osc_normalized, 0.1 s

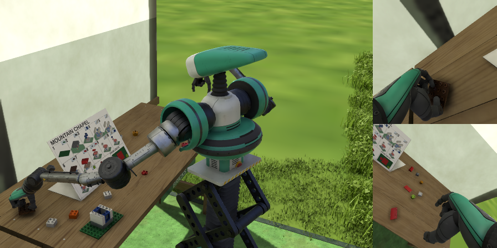R 441 -348 1092, 0 0 -100, 92 39 0, 49, tips 15 3 124, 15 91 125, 7 44 74, -10 40 66, -22 39 59. L 492 670 799, 0 0 -100, -90 -43 0, 15, tips 17 -26 107, 18 -67 108, 6 -44 67, -10 -40 60, -21 -40 54. Base. Camera -830 1089 1798, 62 -65 -43, -71 -70 3

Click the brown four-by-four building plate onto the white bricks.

[0.000, 0.000, 0.000, 0.000, 0.000, 0.000, -0.02, 0.000, 0.000, 0.000, 0.000, 0.000, 0.000, 0.000, 0.000, 0.000, 0.000, 0.000, 0.000, 0.000, 0.000, 0.000, -0.098, 0.003, 0.101, 0.001, 0.000, -0.151, 0.99, 0.000, 0.000, 0.000, 0.000, 0.000, 0.000, 0.000, 0.000, -0.011, 0.001, -0.001, -0.009, -0.001, -0.001, -0.006, 0.000, 0.000, 0.000]
